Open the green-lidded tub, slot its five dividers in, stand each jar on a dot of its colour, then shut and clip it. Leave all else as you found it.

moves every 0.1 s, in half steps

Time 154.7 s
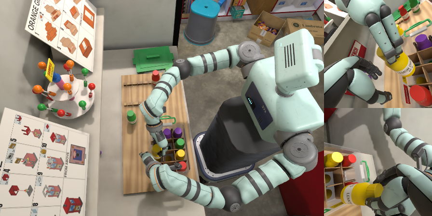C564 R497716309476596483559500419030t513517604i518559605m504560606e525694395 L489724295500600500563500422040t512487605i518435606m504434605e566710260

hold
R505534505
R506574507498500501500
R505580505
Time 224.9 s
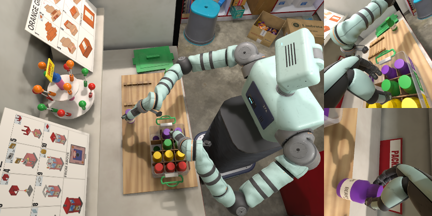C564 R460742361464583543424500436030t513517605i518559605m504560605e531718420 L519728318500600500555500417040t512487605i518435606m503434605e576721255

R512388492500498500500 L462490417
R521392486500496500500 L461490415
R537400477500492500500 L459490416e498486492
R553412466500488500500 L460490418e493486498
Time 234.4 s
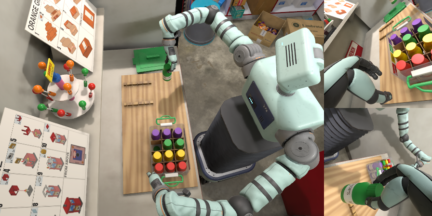C564 R509714410473596489542501409030t513518605i518560605m504561606e566689479 L496725275500600500555500417040t512487605i518435606m503434605e574709251

R486488394498488501500
R488494393498486501500
R488498391498486501500
R488498391499488502500
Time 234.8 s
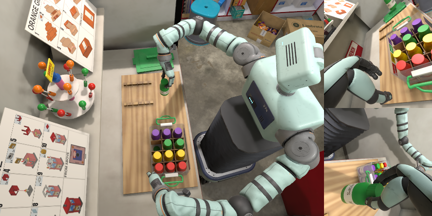C564 R506713390475596486549500413030t513518605i518560605m504561606e547695465 L496725275500600500555500417040t512487605i518435606m503434605e574709251

R488498391499488502500
R488496391498488501500
R488496391498488501500
R488498391499486502500
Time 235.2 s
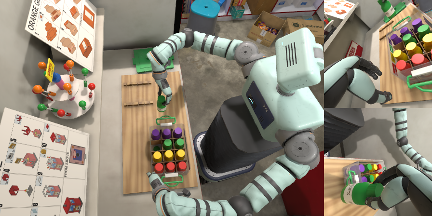C564 R502713366476596484557500418030t513518605i518560605m504561606e533698446 L496725275500600500555500417040t512487605i518435606m503434605e574709251

R488498391499488502500
R488498391498488501500
R488500393498488501500
R488504393499488502500
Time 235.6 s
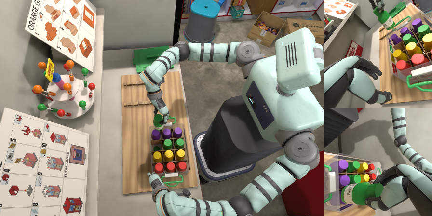C564 R498713339479596481565500424030t513518605i518560605m504561606e525697424 L496725274500600500555500417040t512487605i518435606m503434605e574709251

R489510395499488502500
R491516403499488502500
R496512441
R503504480499498502500
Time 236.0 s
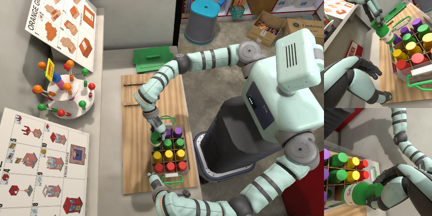C564 R496716323479596480570500429030t513518605i518560605m504561606e524696404 L496725274500600500555500416040t512487605i518435606m503434605e574709251

hold
hold
hold
hold
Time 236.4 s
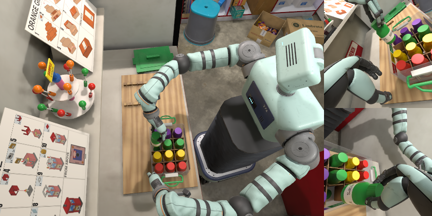C564 R496716323479595479570500429030t513518605i518560605m504561606e524696404 L497724274500600500555500417040t512487605i518435606m503434605e574709251

R502542499
R502582501499500502500
R503586503
R503576503
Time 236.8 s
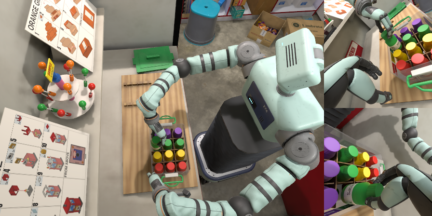C564 R496733323478595479570500429030t513518605i518560605m504561606e526705405 L496725274500600500555500417040t512487605i518435606m503434605e574709251

R505580503
R504584501
R502562501
R503534503
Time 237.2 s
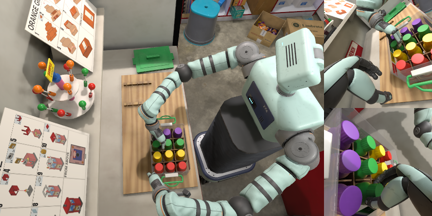C564 R496749323478595479570500429030t513518605i518560605m504561606e529715405 L496725274500600500555500417040t512487605i518435606m503434605e574709251

R503512503
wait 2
Rt500505499i500497499m500497499
Rt501500500i500499500m500499500
Rt500499500i500501500m500501500
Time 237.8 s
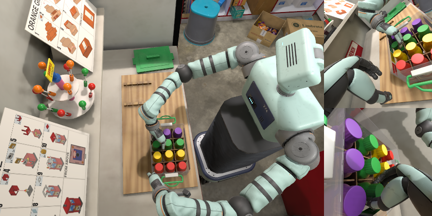C564 R496750323478595479570500429031t513517605i518560605m503561606e530716405 L497725274500600500555500417040t512487605i518435606m503434605e574709251

R502490501500502500500t500499500i500502500m500502500
R501456502496514499500t500498500i500503500m500503500
R502422506493528496500t500497500i500503500m500503500
R504414513492534494500t500497500i500503500m500504500
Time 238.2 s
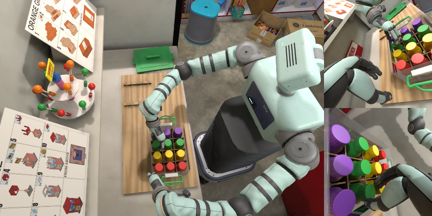C564 R496741323477595479562497422036t513515605i518563605m503564606e529713409 L496725274500600500555500416040t512487605i518435606m503434605e574709251

R503420518490536494500m500502500
R501430525491536496500m500501499
R501440531491534496500
R500450535490534494500
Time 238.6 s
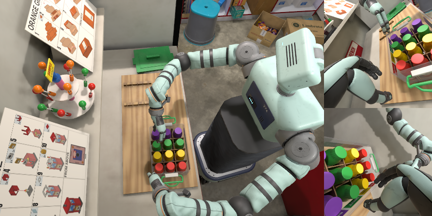C564 R496726328474594479538490408040t513513605i518565605m503566605e527709419 L497725274500600500555500417040t512487605i518435606m503434605e574709251

R499456542492534494500
R499464548492534494500
R500470552492534494500m500499500
R499476556493534496500t499500500
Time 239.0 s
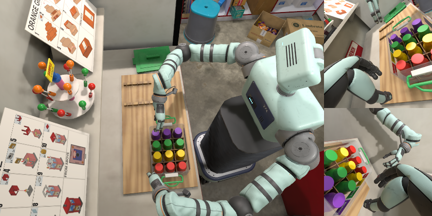C564 R495718338472594480511483402040t513513605i518565605m503566605e529706432 L497725274500600500555500416040t512487605i518435606m503434605e574709251

R499482561491534496500e520504557
R500488565491534496500
R498492567492534494500
R497494570492536494500
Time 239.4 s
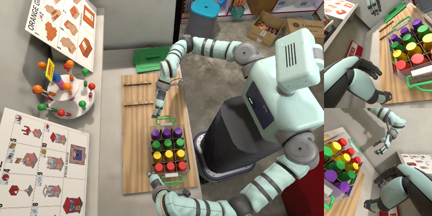C564 R495715353470594481484476404040t512513605i518565605m503565605e535706446 L496724274500600500555500416040t512487605i518435606m503434605e574709251

R499498571493536496500
R499498571493534496500
R499498569493534496500
R497498570493534496500e541494549
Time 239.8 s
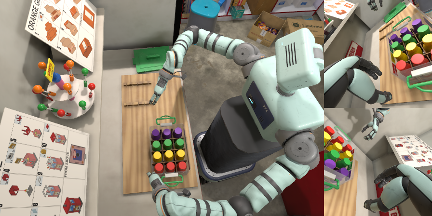C564 R494715367469594483461471412040t512513605i518565605m503565605e544704460 L497724275500600500555500417040t512487605i518435606m503434605e574709251

R497498571492534494500e542492546
R499498571492536494500e541488542
R499498569493536496500
R497496570493534496500
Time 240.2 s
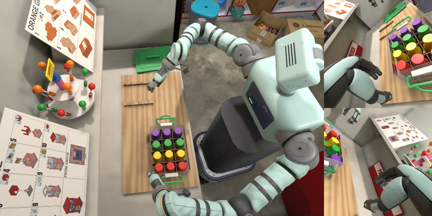C564 R493715383468594485438468428040t512513605i518565605m503565605e554701471 L497725275500600500555500417040t512487605i518435606m503434605e574709251

R499496569495534495500
R499498571495536495500
R499498571493536496500
R499496569493534496500e540482524
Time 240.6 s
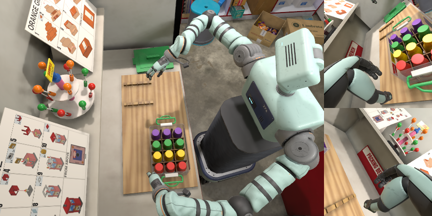C564 R492715401468594489418467453040t512513605i518565605m503565605e565694478 L497724275500600500555500416040t512487605i518435606m503434605e574709251

R497496570493534496500
R497498571493536496500
R499498571493536496500
R499498571493536496500
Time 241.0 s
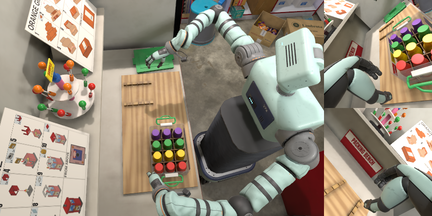C564 R491715417469595491408468478040t512513605i518565605m503565605e574691483 L496724275500600500555500417040t512487605i518435606m503434605e574709251

R499498571493536496500
R499496571493536496500
R497496571494536493500
R497498571494536493500
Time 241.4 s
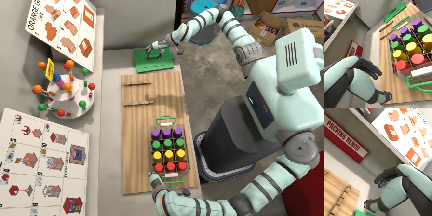C564 R490715433470595493405471506040t512513605i518565605m503565605e580692485 L497724275500600500555500417040t512487605i518435606m503434605e574709251

R499498569493534496500
R499498569493536496500
R499500569493536496500
R498504567493536496500
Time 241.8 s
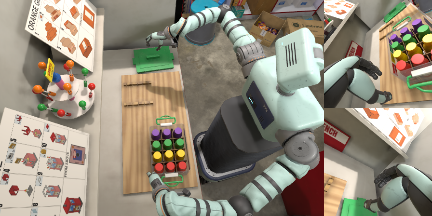C564 R489715447472596494408475531040t512513605i518565605m503565605e583694486 L496724275500600500555500417040t512487605i518435606m503434605e574709251

R499508563495536495500
R500512558495536495500
R501518554493536496500
R499526548493534496500
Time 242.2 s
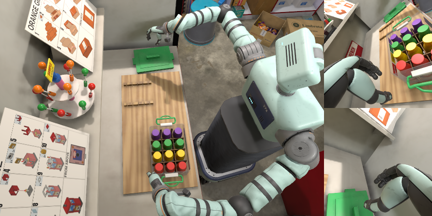C564 R488719462474597496421481559040t512513605i518565605m503565605e584693486 L496724275500600500555500417040t512487605i518435606m503434605e574709251

R500532544492534494500
R501538539492536494500
R501546533493536496500e479502493
R501554527493534496500
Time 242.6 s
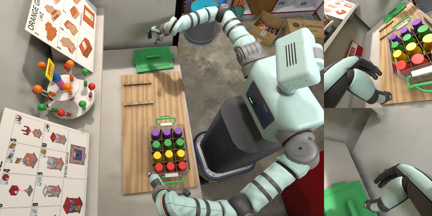C564 R488729471477597496440489579040t512513605i518565605m503565605e581692485 L496724275500600500555500417040t512487605i518435606m503434605e574709251

R502562520493534496500
R502572514493536496500
R502582508493534496500
R502588501493534496500
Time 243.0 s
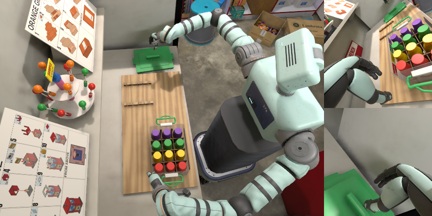C564 R488743475479598496460495591040t512513605i518565605m503565605e576699483 L496724275500600500555500417040t512487605i518435606m503434605e574709251

R504584499493532496500
R503550497497520497500
R503514497500506500500
hold
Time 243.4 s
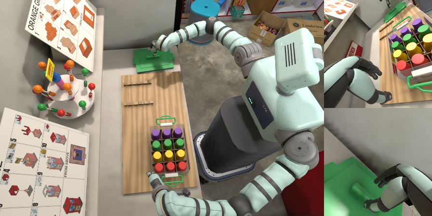C564 R488758475481598496478500597040t512513605i518565605m503565605e572708480 L496725275500600500555500417040t512487605i518435606m503434605e574709251

hold
hold
hold
Rt500502500i500498500m500498500
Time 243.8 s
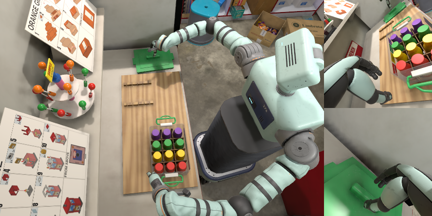C564 R488758475481598496477500597040t512513605i518565605m503565605e572708480 L496724275500600500555500417040t512487605i518435606m503434605e574709251

R502500499t501505500i500497500m500499500
R502524499500504500500t500503500m500498500
R499548498498508501500t500502500m500499500
R499542496498506501500t500506499i500496499m500497500
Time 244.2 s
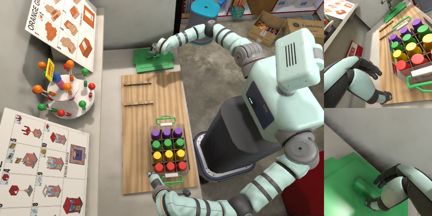C564 R487764475481598496481500598034t513516605i518562605m503563605e571712478 L497724275500600500555500417040t512487605i518435606m503434605e574709251

R501524498t500501500i500499500m500500501
Rt500505499i500497500m500499500
R504498499t500499500i500500501m500499500
hold
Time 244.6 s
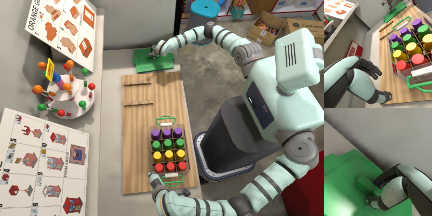C564 R487768475481598496481501598029t513519604i518560606m503562605e571714477 L497724275500600500555500417040t512487605i518435606m503434605e574709251

Ri500501500m500499500
hold
Le492510517
Le486522531
Le485524535
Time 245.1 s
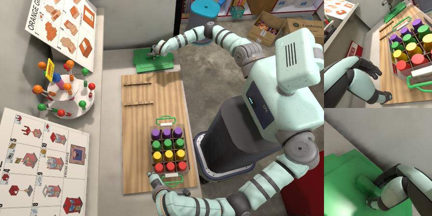C564 R487768475481598496481501598030t513518604i518561605m503561605e571714477 L496724275500600500555500417040t512487605i518435606m503434605e572712254

Le487518533
hold
hold
hold
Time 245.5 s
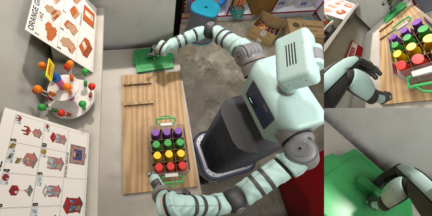C564 R487768475481598496481501598030t513518604i518561605m503561605e571714477 L496725275500600500555500417040t512487605i518435606m503434605e571714258

Rt500504500i500495500m500495500 L507462496507488496500t500495500i500505500m500505500
R502496499 L510428493517478493500i500506500
Rt500504500i500494500m500495500 L518428491521474492500t500495500i500506500m500505500
Rt500504500i500494500m500495500 L524444489520474490500t500495500i500506500m500505500
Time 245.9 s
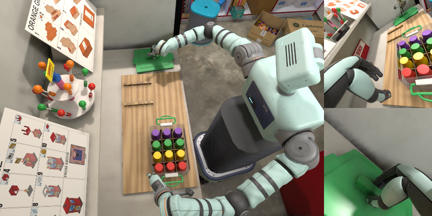C564 R487768475481598496481501598022t513522604i518556605m504556605e571714477 L498713274504599510566505425030t513483605i518440606m504439605e572710254

Rt500504500i500494500m500495500 L532458487520474490500t500495500m500505500
R502496499500498500500i500494500m500495500 L537470485520474490500t500498499m500501499e526512474
Rt500499500i500499500m500495500 L541484484520474490500t501492498i500506498m500503499
Rt500501499i500497499m500499499 L543496484518474491500t500498499i500502499m500501500
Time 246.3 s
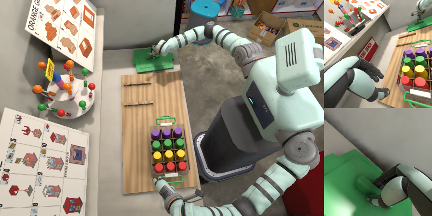C564 R487768475481598496480501598016t513523605i518551606m503552606e571714477 L505707272507597524579509439022t513479604i518445606m504443605e578711248

R503496497500502500500t501509498i499494498m500498499 L543508482519474493500t500493499i500504499m500503500
Rt501517495i499490496m500497498 L539522483521474492500t501488497i499507498m500504499
R502496499t502521493i499487495m500495497 L532536487520474490500t501486496i499508497m500505498
R502490499m500494497 L526548488520474490500t500506502i500495502m500499501
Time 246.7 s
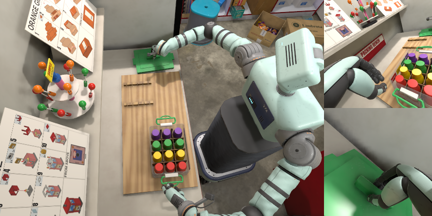C564 R487768475481598496481501598013t513525604i518550605m503551605e571714477 L514712269506591541591511461003t514466601i517453603m504447604e589720242

R502462499t502519494 L522558490520474490500t499511503i501491502e543560511
R502430499 L519568493520474490500i501492502e539562520
R502406499 L515578494520474490500e541564526
R504394499 L511586495518474491500e538564533
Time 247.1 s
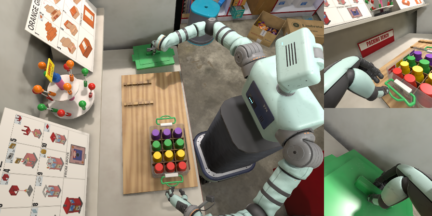C564 R487755475481598496481501598013t513525604i518550605m503551605e571707479 L517727268503583556598509483019t513476604i518445605m504445606e599734246

R502388499 L507592496518476491500
R503388495 L503594497518476491500
R505396474500494500500 L503596497518474491500
R509410452501486502500e491458498 L504590499517476493500e529548550
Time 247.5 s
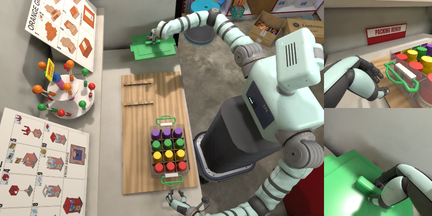C564 R488732472481598495479501598013t513525604i518550605m503551605e570693481 L518749267497574568600502503019t513477604i518445605m504445606e608747254

R516438425501480502500e491476496 L504552499509484495500
R519466405500474500500e486490494 L504514499
R519486397500472500500e478502490 L502500499
R518494395500472500500e471512485
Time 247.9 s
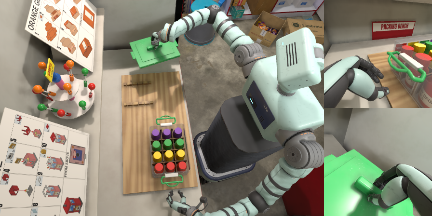C564 R491724453481598493462499592013t513525604i518550605m503551605e567690480 L518756267493571570599500510019t513477604i518445605m504445606e610750259

R519496393498470501500e465518481
R519498391499470502500e463522479
R519496393499470502500e456524471
R519496393498470501500e450526464
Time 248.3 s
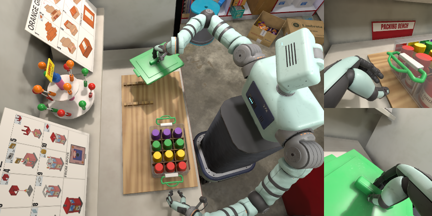C564 R494724433481598490445498583013t513525604i518550605m503551605e559694475 L518756267493571570600500510019t513477604i518445605m504445606e610750259

R519498391498470501500
R519498391498470501500e446506457
R519496391498470501500e445492451
R519496393499472502500e443496446
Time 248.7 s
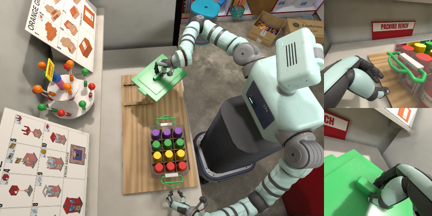C564 R498724406484598485426498567013t513525604i518550605m503551605e548695466 L518756267493571570600500510019t513477604i518445605m504445606e610750259

R519496393499472502500e443498439
R519496391498470501500e446500434
R519494391498470501500
R521496392498470501500e454502426
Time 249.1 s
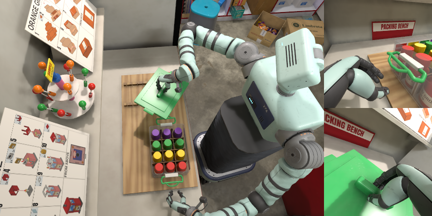C564 R502724382487597482413497549013t513525604i518550605m503551605e536694452 L518756267493571570600500510019t513477604i518445605m504445606e610750259

R519496393500470500500e458504425
R519496393499470502500e464516417
R519496393499470502500e470526415
R519496393498470501500e477530413
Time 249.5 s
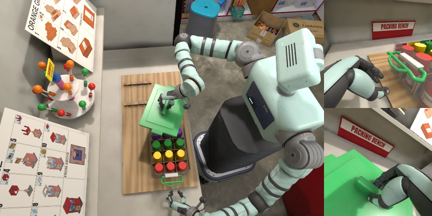C564 R506724358490597480404496528013t513525604i518550605m503551605e528696434 L518756267493571570600500510019t513477604i518445605m504445606e610751259

R519496393498470501500e485532411
R522496394499470502500e491532411
R522500394499470502500
R518504395499472502500 L502496501
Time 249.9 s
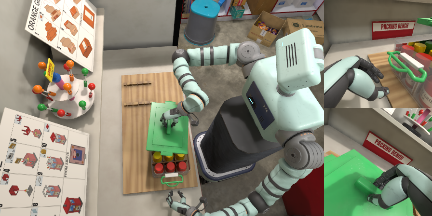C564 R510724335495598479400496506013t513525604i518550605m503551605e525702414 L518756267493571570600500510019t513477604i518445605m504445606e610750259

R517524406499474502500e512548426
R515542423498478501500e521562442
R511530457496486501500
R505508488
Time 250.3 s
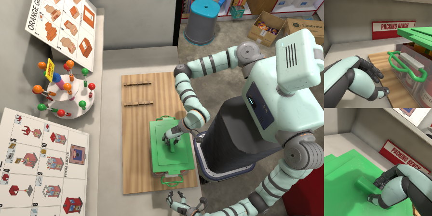C564 R512730318497597478401495491013t513525604i518550605m503551605e528711402 L518756267493571570600500510019t513477604i518445605m504445606e610750259

hold
hold
hold
hold
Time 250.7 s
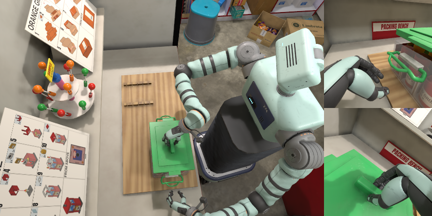C564 R513731318497597477401495490013t513525604i518550605m503551605e528711402 L518756267493571570600500510019t513477604i518445605m504445606e610750259

hold
hold
hold
R501508504500502500500
R497518505498504499500
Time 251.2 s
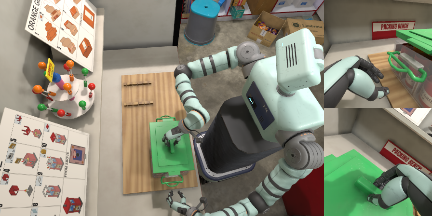C564 R512733318497597477400495492013t513525604i518550605m503551605e528712402 L518756267493571570600500510019t513477604i518445605m504445606e610750259

R492510500
R488500493500500500500
R491498492
R496500493
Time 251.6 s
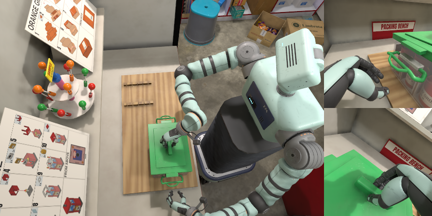C564 R510734316498597476400496492013t512525604i518550605m503551605e529713401 L518756267493571570600500510019t513477604i518445605m504445606e610750259

R497502497503500495500t502519493m501495498
R498504501506500490500
R499506504
R504504505501500498500
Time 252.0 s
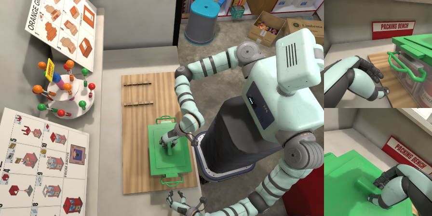C564 R510736316502598479400501492013t513525604i518550605m504551605e529713400 L518756267493571570600500510019t513477604i518445605m504445606e610750259

hold
hold
hold
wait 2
R501496504
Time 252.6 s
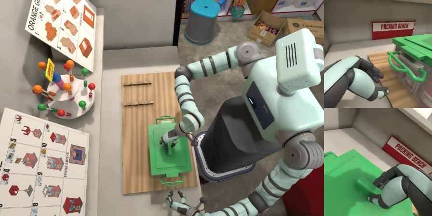C564 R510736317503598479400501492013t513525604i518550605m504551605e529713400 L518756267493571570600500510019t513477604i518445605m504445606e610750259

hold
hold
hold
R503502503
R503508503
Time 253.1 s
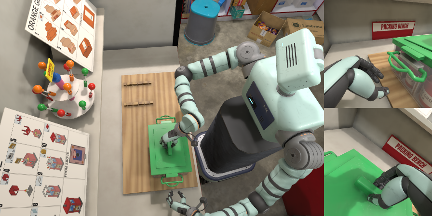C564 R510737317502598479400501492013t513525604i518550605m504551605e529713400 L518756267493571570600500510019t513477604i518445605m504445606e610750259

R503510503
R501512504
R501516502
R501518502
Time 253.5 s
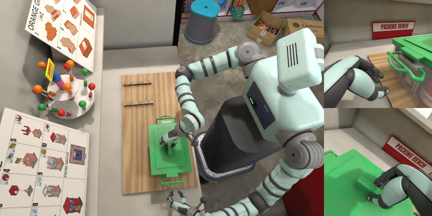C564 R510737317502598479400500492013t513526604i518550605m504551604e529714401 L518756267493571570600500510019t513477604i518445605m504445606e610750259

R501520502
R501522502
hold
R501522502
hold
R503522503
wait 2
